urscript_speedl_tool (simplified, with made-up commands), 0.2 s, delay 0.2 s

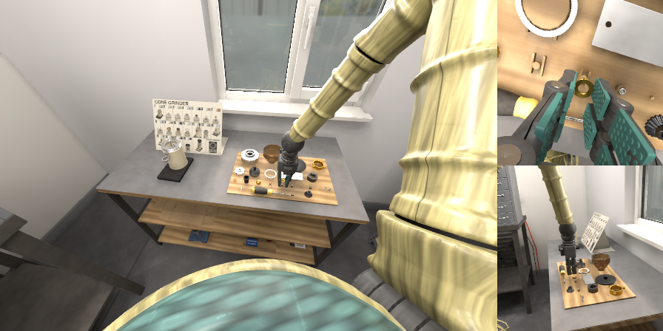R 165 608 512, -1 100 1, 99 1 -14, 20. Camera 666, 0 70 71, 100 0 0

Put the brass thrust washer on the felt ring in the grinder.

speedl(in_tool([0.002, -0.034, -0.068, 0.00, 0.00, 0.00]), a=5)
rq_move(224)
